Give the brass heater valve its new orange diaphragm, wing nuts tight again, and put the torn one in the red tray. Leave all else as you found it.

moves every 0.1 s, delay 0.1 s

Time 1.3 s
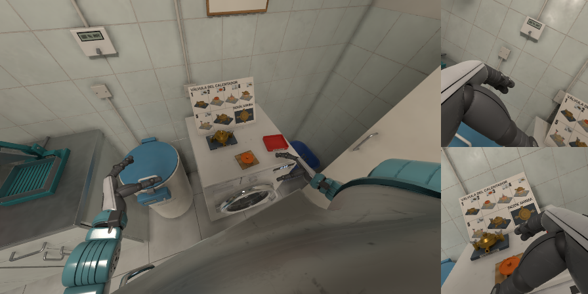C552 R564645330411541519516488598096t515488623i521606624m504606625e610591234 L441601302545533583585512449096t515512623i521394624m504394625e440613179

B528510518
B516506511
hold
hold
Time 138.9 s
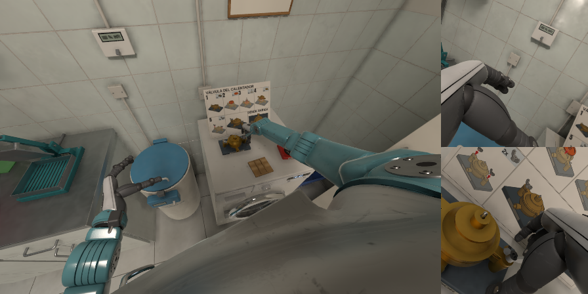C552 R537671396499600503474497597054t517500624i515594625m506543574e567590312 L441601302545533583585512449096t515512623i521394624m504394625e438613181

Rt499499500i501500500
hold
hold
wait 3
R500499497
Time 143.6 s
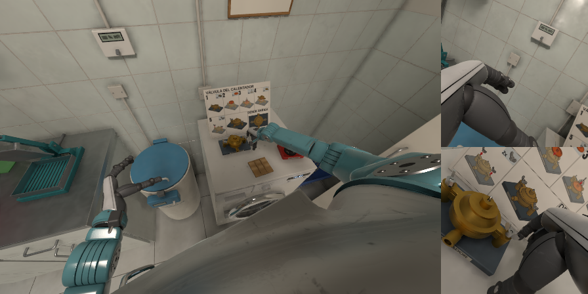C552 R544667384499600505474495596056t515500625i514598625m506543574e586591302 L441601302545533583585512449096t515512623i521394624m504394625e438613180

R495501491i501493501
R492500493i501493501
R489500495i502494501
R488501497
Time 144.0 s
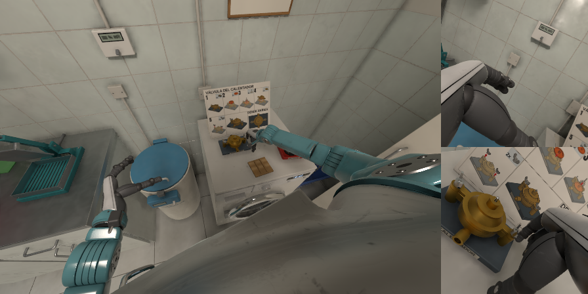C552 R541667381499600505475495597053t515500625i513592625m506543574e587592300 L441601302545533583585512449096t515512623i521394624m504394625e438613180

R488501499
R488500502i502499501
R489500504i502501501
R490500506i503503500
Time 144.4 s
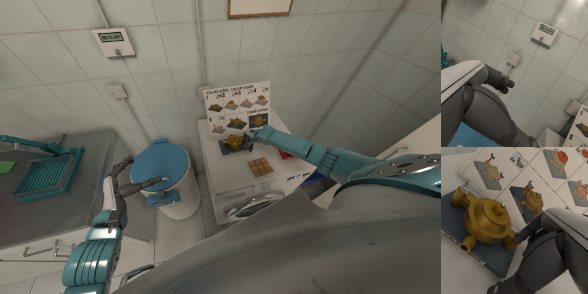C552 R538667382499600505475495597051t515500625i514588626m506543574e585593301 L441601302545533583585512449096t515512623i521394624m504394625e438613181

R492500509i502505500
R495499510i502506499
R498499510i501507499
R501499511i500509498
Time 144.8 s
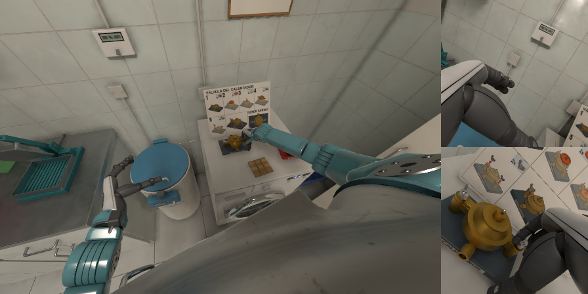C552 R536667385499600505475495597051t515500625i517588626m506543574e581593303 L441601302545533583585512449096t515512623i521394624m504394625e438613181

R504499510i499510498
R506499508i499509498
R509500506i498507499
R510499504
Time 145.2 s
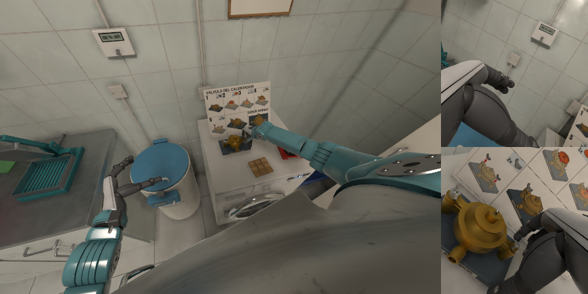C552 R539667388499600505474495596056t515500625i517597625m506543574e580592305 L441601302545533583585512449096t515512623i521394624m504394625e438613181

R510499501
R509500498i497498500
R509500496i497496500
R507500494i498494501
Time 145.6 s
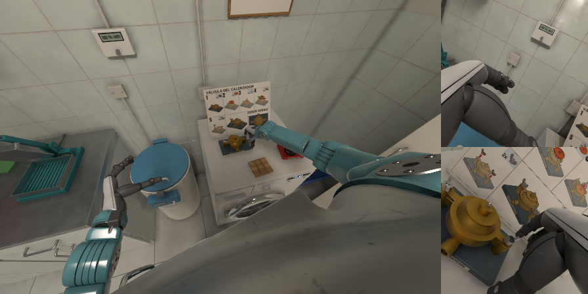C552 R542667388499600505474495596057t515500625i515601624m506543574e582591304 L441601302545533583585512449096t515512623i521394624m504394625e438613180

R505501492i499494501e510497496
R503501491i500493501
R500500490i500493501
R497500490i500493501
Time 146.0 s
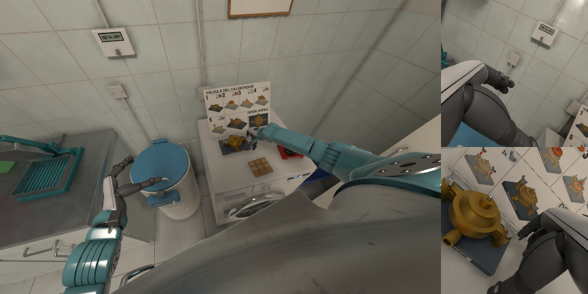C552 R544667384499600505474495597056t515500625i514597624m506543574e587591302 L441601302545533583585512449096t515512623i521394624m504394625e438613180

R495500491
R495500493i501494501
Ri502494501
hold
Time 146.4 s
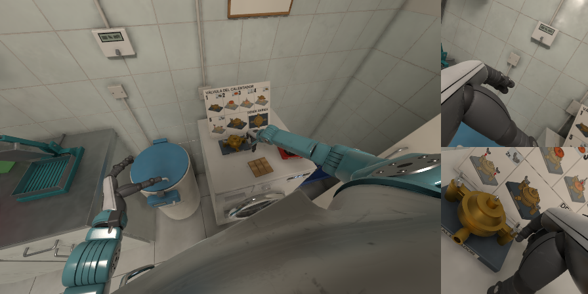C552 R542667381499600505475495597054t515500625i513594625m506543574e588591301 L441601302545533583585512449096t515512623i521394624m504394625e438613180

Ri502496501
Ri502498501
hold
Ri502499501
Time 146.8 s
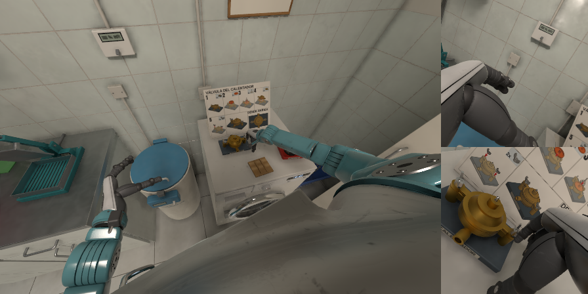C552 R542667381499600505475495597053t515500625i514592626m506543574e588591301 L441601302545533583585512449096t515512623i521394624m504394625e438613180

Ri502500501
Ri502500500
hold
Ri501500500
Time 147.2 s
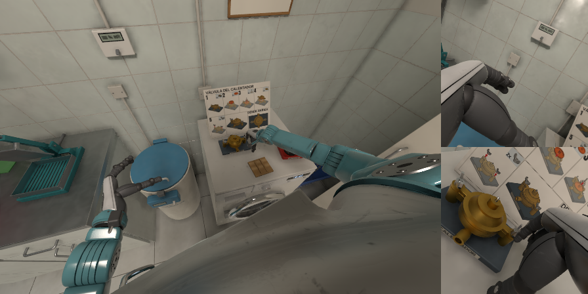C552 R542667381499600505475495597053t515500625i515592626m506543574e588591301 L441601302545533583585512449096t515512623i521394624m504394625e438613181

Ri501501500
R498501500
R495501498i501501500
R492500498
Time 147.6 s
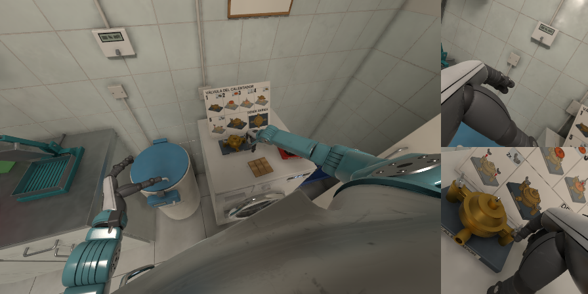C552 R542667381499600505475494597053t515500625i515593626m506543574e587592301 L441601302545533583585512449096t515512623i521394624m504394625e438613181

R490500499
R489500501i501501500
R488500503i502502499
R489500506
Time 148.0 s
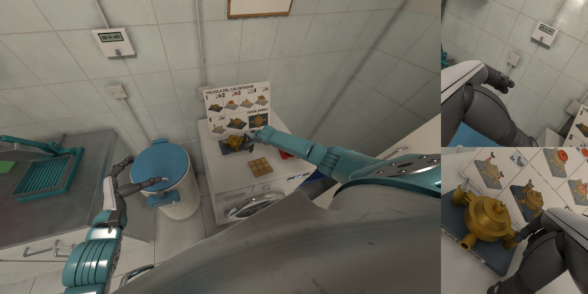C552 R538667381499600505475495597053t515500625i514592626m506543574e586592301 L441601302545533583585512449096t515512623i521394624m504394625e438613181

R492499508i502504499
R495499509i502505500
R499499511
R501499511i500506499
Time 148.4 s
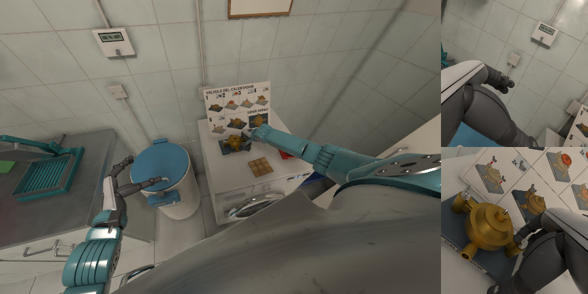C552 R536667384499600505474495597053t515500625i517591626m506543574e582593303 L441601302545533583585512449096t515512623i521394624m504394625e438613181

R504499510i499506499
R506500509i498505499
R509500507
R510500505i498503499
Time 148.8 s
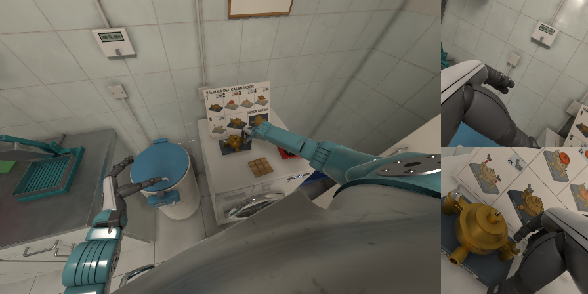C552 R538667388498600505474495596055t515500625i517596625m506543574e580592305 L441601302545533583585512449096t515512623i521394624m504394625e438613181

R511500502i498502499
R510500499i497501499
R510500496i497499500
R509500495i498497501
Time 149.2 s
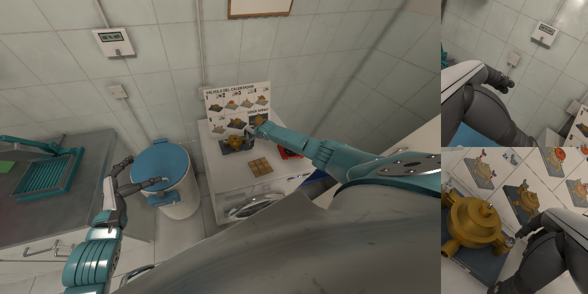C552 R542667388499600505474495596057t515500625i515599624m506543574e583591305 L441601302545533583585512449096t515512623i521394624m504394625e438613180

R507501493
R504501491i499495501
R502501491i499494501
R500501490i500493501
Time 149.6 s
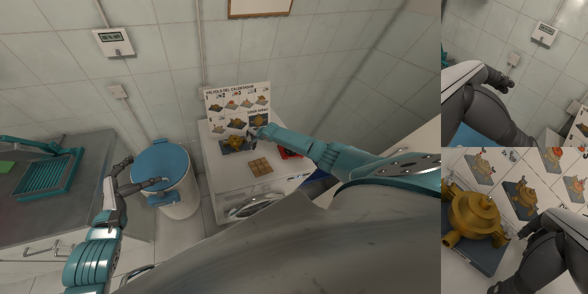C552 R544667385499600505474495596056t515500625i514599625m506543574e586591302 L441601302545533583585512449096t515512623i521394624m504394625e438613180

R497500490i501492501
R494501491
R492500493i501493501
R490500495i502494501
